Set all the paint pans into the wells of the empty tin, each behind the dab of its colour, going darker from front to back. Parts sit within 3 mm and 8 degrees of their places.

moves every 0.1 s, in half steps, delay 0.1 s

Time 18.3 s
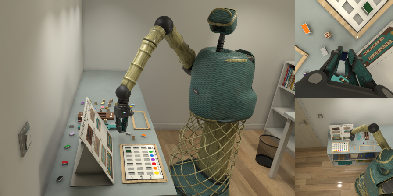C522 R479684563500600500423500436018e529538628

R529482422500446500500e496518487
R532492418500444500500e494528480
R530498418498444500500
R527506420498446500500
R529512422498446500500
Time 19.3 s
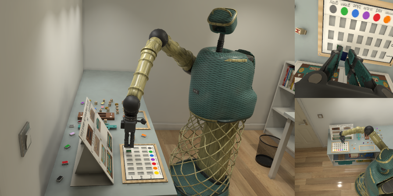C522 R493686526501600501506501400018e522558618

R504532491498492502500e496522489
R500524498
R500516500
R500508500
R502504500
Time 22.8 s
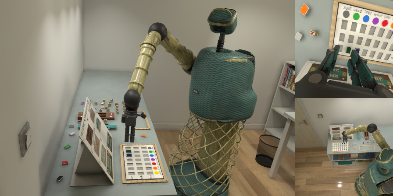C522 R492681540500600499504499400034e521548627

R487494624502520500500
R484498627502520498500e489450569
R482500629502520498500e487456571
R482502627500520498500e491460568
R485500623500518500500e494462564
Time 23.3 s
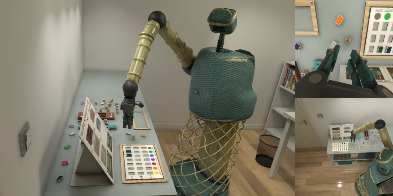C522 R487680575500600500486500401034e519533645

R486500619502518500500e497466560
R485502613502518500500e496472556
R486506607502516498500
R488510593502514498500
R489514581502514500500
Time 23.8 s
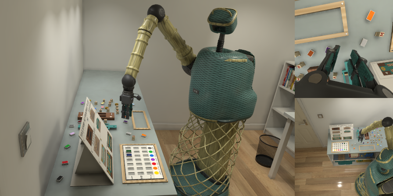C522 R483681606500600499470499405034e517524662

R492520566502512500500
R494526552502508500500
R496530532
R497528514
R499524506
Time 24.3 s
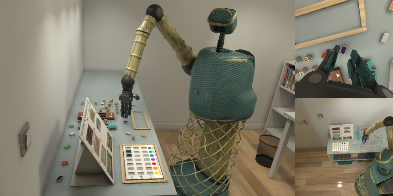C522 R481688620500600500462500407034e515524667

R500516502
R500508500
R500504498500502500500
hold
R500500498500500500500
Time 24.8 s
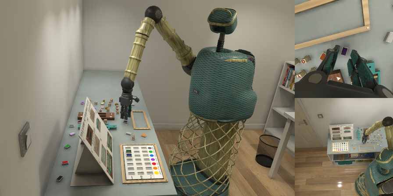C522 R480691621500600500462500408034e513526665

hold
R502500500
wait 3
R502512498500500500493
R506526499e490518488
R506532499e486522485
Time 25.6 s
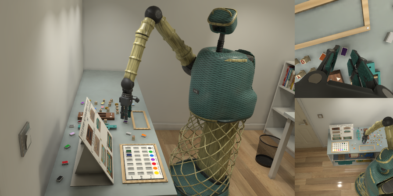C522 R481692620500600500462500408034e513527664

R502530500e489520484
R500520500e492514488
R502510500e497508495
R500502500e498502498
Re500500498
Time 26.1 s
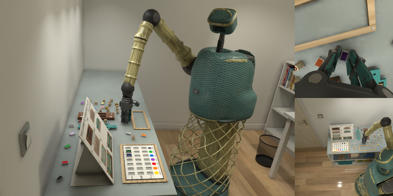C522 R481699620500600500462500407027e510531661

hold
R502500498500500500473
hold
R500500500
hold
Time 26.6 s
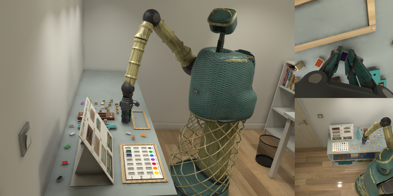C522 R482699620500600500462500408018e510531661

hold
hold
R500492500
R500484500
R502472498
R503460494
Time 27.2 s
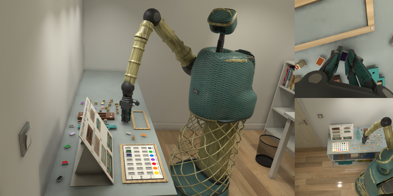C522 R481696620500600500462500408018e511530662

R504448480500496500500e519472520
R503444462500492500500e519474516
R506450436500490500500e519484495
R510458412500486500500e519494477
R514474395500484500500e514508460
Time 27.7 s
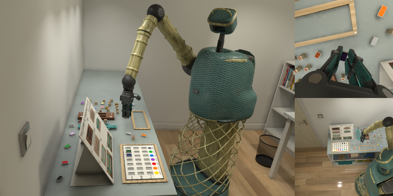C522 R483683609500600500468500405018e516523665

R516486385500484500500e508522449
R516494381500484500500e503530440
R515498375498482500500
R516500373498482500500
R515500375500482500500
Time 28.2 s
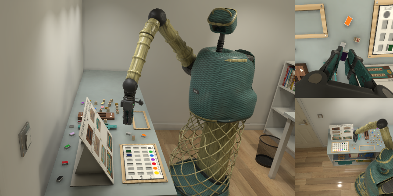C522 R487680577500600501484501401018e519529650

R515500377500482500500e504548436
R515502377498484500500e503552440
R514502381498484500500e505552440
R514502383498484502500e510554439
R513504388498484502500e509558441
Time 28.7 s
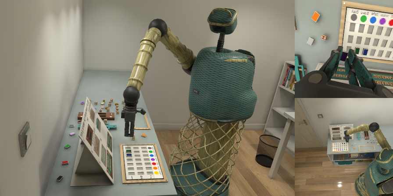C522 R492680543501600502500502400018e521543631

R513510397498484500500
R510520412498488500500
R510530425498490502500e498566459
R507538442498490502500e484566475
R501542464498492502500e485556481
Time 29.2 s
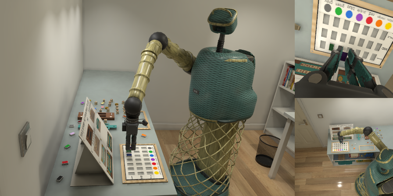C522 R495685518501600501513501401018e522561616

R501538482
R501532494
R500522498
R500516500500500500500
R500510502
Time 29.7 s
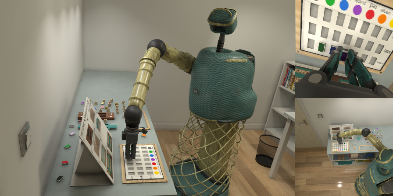C522 R496694514500600500515500401018e521571612

R500504502
R500500500
hold
hold
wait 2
R502504500e491506504
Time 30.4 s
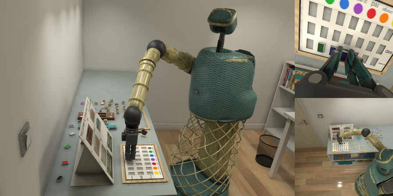C522 R496695514500600501515501401018e520572612

R502508500e487512506
R500512500e487514506
R500510500e487514504
R502510500e491510502
R502510500
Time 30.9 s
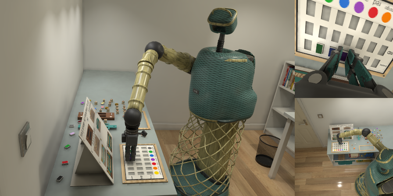C522 R496697514500600501515501401018e518575613

hold
hold
R500502500500500500510
R500502500500500500505
hold
R500500500
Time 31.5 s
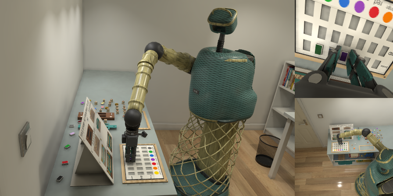C522 R496698514500600500515500401025e517576613

hold
hold
R500492500
R500480500
R500464502
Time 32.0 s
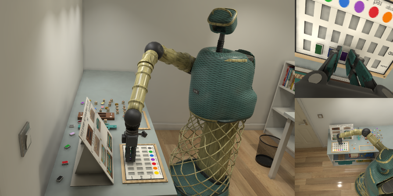C522 R496697514500600500515500401023e517575613

R501450504500498500511
R502438511500496500500
R504430521500494500500e498446530
R509426538500492500500e494436544
R512430555500490500500
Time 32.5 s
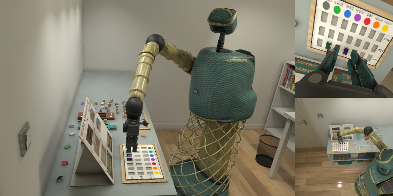C522 R497682518500600500519500402034e518564618

R514444568500492498500
R514462576502492498500
R511480581502492498500
R503488584500492498500e482456564
R475494579500492500500e470474563
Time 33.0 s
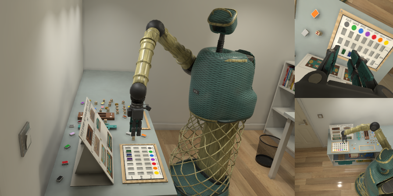C522 R499670537500600500527500404034e517545634

R445500575502490500500
R429502574502490498500
R422502579500490498500e454502569
R419500584500490500500e451504576
R414500592502488500500e452506581
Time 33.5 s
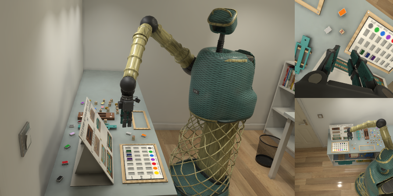C522 R483670559500600500536500407034e507541652

R411500593502488500500e458506582
R411502593500488500500e460510582
R414500592500488500500e464512581
R416500590502490500500e467514577
R419500584502490500500e472516574
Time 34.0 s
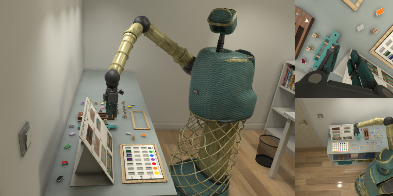C522 R458670584500600500546500411034e495544675

R424500579500490500500e475516567
R431500573500490500500e481514559
R437498565500492502500e484514554
R439500564502492502500e484516550
R438500560502492500500e484520544
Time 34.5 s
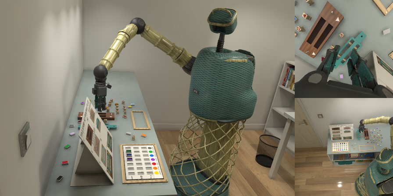C522 R438670604500600500554499416034e488548693

R429502533500492500500e482530519
R421508508500492500500e479542494
R418514493502492500500e476550477
R421522487502492502500e475554471
R429536489500492502500
